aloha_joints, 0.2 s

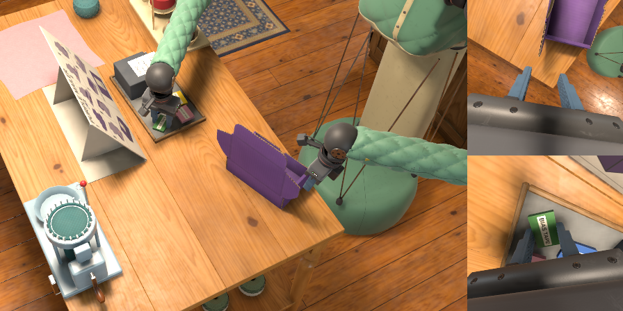R joints 51 37 -59 85 59 -92 8, 850 -246 24, 0 -1 -100, 53 -85 1, 38. L joints 83 61 -91 115 85 -74 -23, 707 281 214, 7 -17 -98, -98 -22 -4, 45. Torso joints 762. Base. Camera 1531 851 1641, -40 -43 -81, -79 61 6
[1.442, 1.065, -1.586, 2.012, 1.488, -1.297, -0.410, 0.41, 0.894, 0.638, -1.035, 1.484, 1.029, -1.604, 0.132, 0.34, 0.762, 0.000, 0.000, 0.000]

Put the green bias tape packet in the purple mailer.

[1.442, 1.065, -1.586, 2.012, 1.488, -1.297, -0.409, 0.41, 0.912, 0.648, -1.019, 1.515, 1.045, -1.639, 0.148, 0.25, 0.762, 0.000, 0.000, 0.000]
